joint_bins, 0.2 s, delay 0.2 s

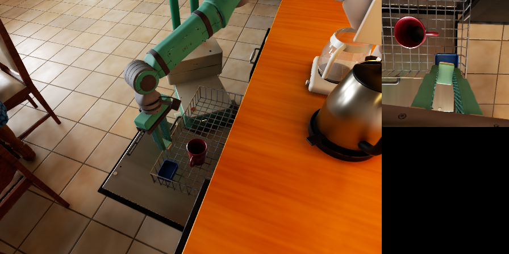R joints -1 82 104 66 98 75 66, 698 -342 209, 9 6 -99, 72 -70 2, 27. Camera 1195 -331 878, -62 11 -78, 25 96 -7

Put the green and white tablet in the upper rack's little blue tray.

139 114 131 105 132 116 127 43
